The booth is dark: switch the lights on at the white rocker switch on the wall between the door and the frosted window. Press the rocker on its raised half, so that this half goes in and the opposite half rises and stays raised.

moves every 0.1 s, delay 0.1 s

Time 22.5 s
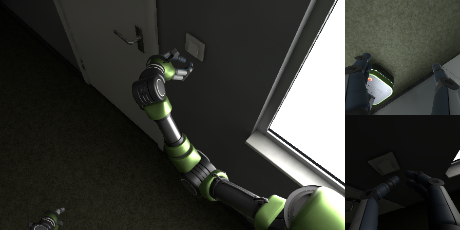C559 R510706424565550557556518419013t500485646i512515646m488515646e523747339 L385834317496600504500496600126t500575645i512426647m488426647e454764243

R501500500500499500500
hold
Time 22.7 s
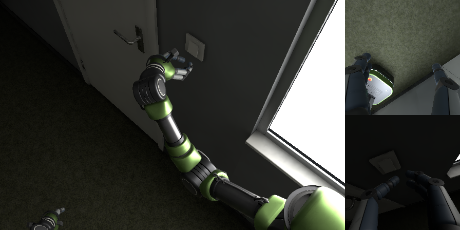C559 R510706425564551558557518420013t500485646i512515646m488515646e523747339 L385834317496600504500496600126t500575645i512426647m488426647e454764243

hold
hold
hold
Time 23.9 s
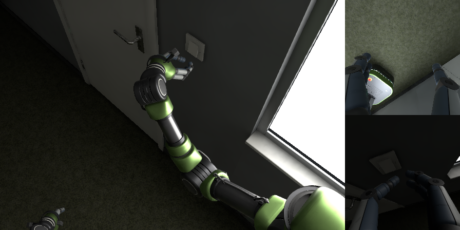C559 R510707426564551558559517421013t500485646i512515646m488515646e523747339 L385834317496600504500496600126t500575645i512426647m488426647e454764243

R496527531495490496500
R496529534495489495500
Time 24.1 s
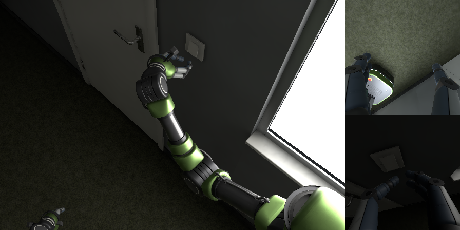C559 R509711431562551560563513424013t500485646i512515646m488515646e525748340 L385834317496600504500496600126t500575645i512426647m488426647e454764243

R497527534495489495500
R502521530496490496500
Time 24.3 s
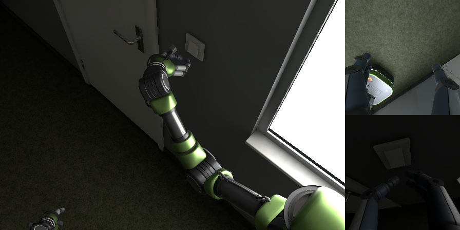C559 R508716437559551562569508428013t500485646i512515646m488515646e527749341 L385834317496600504500496600126t500575645i512426647m488426647e454764243

R507514524498493497500 L501499499
R511507518499496499500
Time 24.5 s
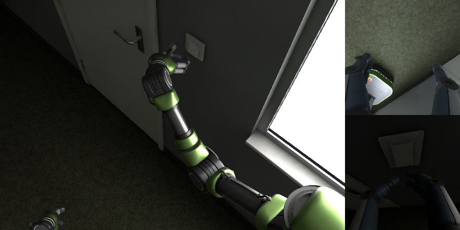C559 R509720443557551564573505432013t500485646i512515646m488515646e530749343 L385834317496600504500496600126t500575645i512426647m488426647e454764243

R512502514
R511500511
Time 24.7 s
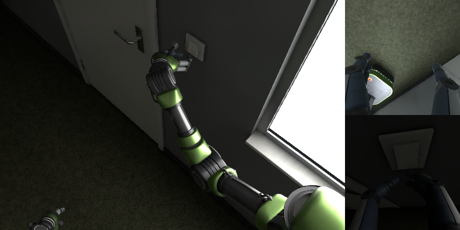C559 R511722446556551565574504433013t500485646i512515646m488515646e532749344 L385834317496600504500496600126t500575645i512426647m488426647e454764243

R509499509
R508499507
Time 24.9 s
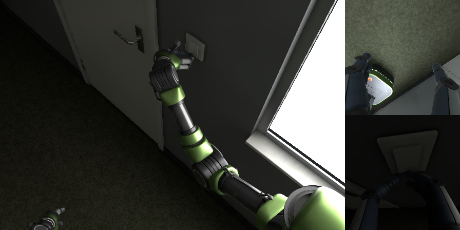C559 R512722448556551565574504433013t500485646i512515646m488515646e533749345 L385834317496600504500496600126t500575645i512426647m488426647e454764243

R507498506
Ri500500501
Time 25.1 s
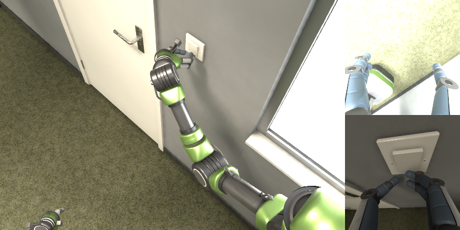C559 R513722449556551565574504433013t500485646i512515646m488515646e533749346 L385834316496600504500496600126t500575645i512426647m488426647e454764243

hold
R508498505
